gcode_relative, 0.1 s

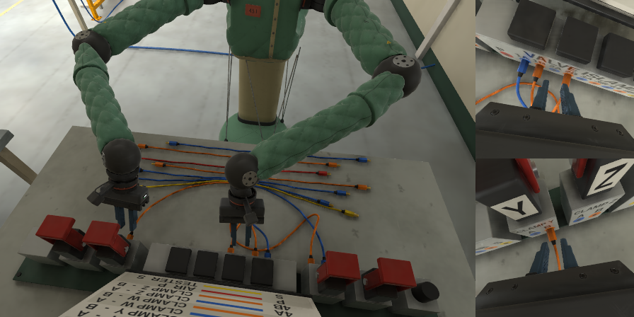R 1033 -285 84, 50 -3 -87, -7 -100 0, 24. L 1028 33 82, 50 6 -87, 12 -99 0, 24. Base. Camera 1254 53 764, -59 -8 -81, -15 99 1

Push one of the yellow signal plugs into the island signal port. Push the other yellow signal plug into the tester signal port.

T1 G91 G1 X-9.3 Y-1.6 Z2.6 A0.1 B-0.1 C-3.6 S23.9
T2 G91 G1 X-9.0 Y18.2 Z3.6 A0.0 B-0.1 C4.4 S23.9
